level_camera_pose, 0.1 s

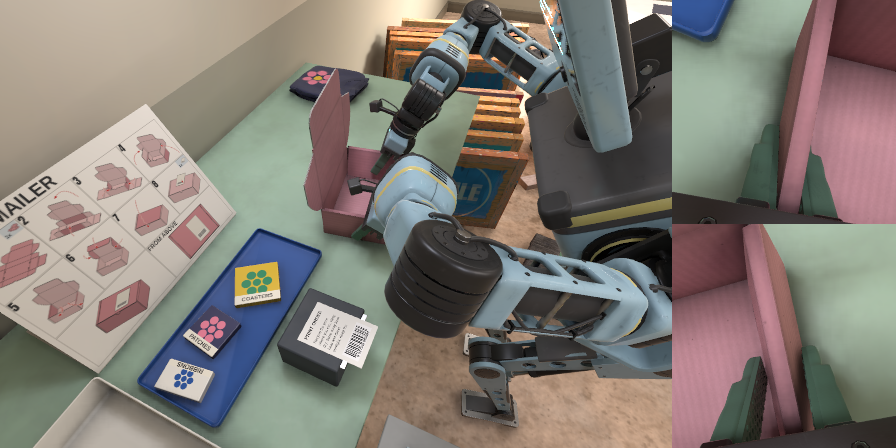R 99 604 733, -42 91 2, 26 9 96, 27. L 42 618 518, -46 88 12, 26 0 97, 9. Base. Camera 641, -1 75 66, 100 2 0
R525651433458591502526509596027 L510655380454588512526500597009 B500500500

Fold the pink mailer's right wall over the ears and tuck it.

R525652435454588514526498597017 L510658379451586513527501596008
